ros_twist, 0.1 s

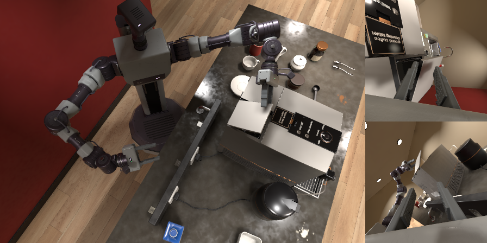R 587 -56 284, 8 99 14, 81 1 -58, 50. L 585 401 431, 84 -34 -41, 9 -67 73, 36. Camera 905 -29 1268, -39 11 -91, 29 96 -1

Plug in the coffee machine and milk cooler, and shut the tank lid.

right_twist: {linear: {x: 0.000, y: 0.000, z: 0.000}, angular: {x: 0.00, y: 0.00, z: 0.00}}
right_gripper: {position: 0.050}
left_twist: {linear: {x: 0.026, y: 0.032, z: -0.078}, angular: {x: -0.52, y: 0.42, z: 0.27}}
left_gripper: {position: 0.036}
